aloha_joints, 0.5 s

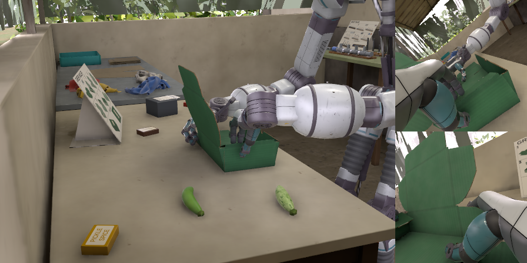R joints 5 26 0 93 100 -33 -28, 619 -258 800, 33 78 -54, 92 -14 36, 57, tips 35 23 152, 30 100 154, 6 101 155. L joints 49 24 -42 76 100 -79 -86, 645 5 858, -5 -40 -91, 31 86 -40, 41, tips 20 -29 153, 29 -90 155, 6 -89 154. Torso joints 546. Base. Camera 1411 1058 1285, -48 -83 -28, -86 51 -3
[0.864, 0.420, -0.733, 1.321, 1.740, -1.374, -1.495, 0.34, 0.020, -0.029, 0.153, 0.029, -0.090, 0.155, 0.006, -0.089, 0.154, 0.091, 0.455, -0.002, 1.615, 1.752, -0.570, -0.487, 0.48, 0.035, 0.023, 0.152, 0.030, 0.100, 0.154, 0.006, 0.101, 0.155, 0.546, 0.000, 0.000, 0.000]

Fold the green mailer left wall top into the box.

[0.853, 0.399, -0.692, 1.251, 1.863, -1.469, -1.501, 0.39, 0.021, -0.026, 0.153, 0.029, -0.093, 0.155, 0.006, -0.094, 0.154, 0.083, 0.428, 0.014, 1.602, 1.771, -0.581, -0.565, 0.22, 0.023, 0.038, 0.151, 0.030, 0.083, 0.153, 0.006, 0.089, 0.153, 0.546, 0.000, 0.000, 0.000]
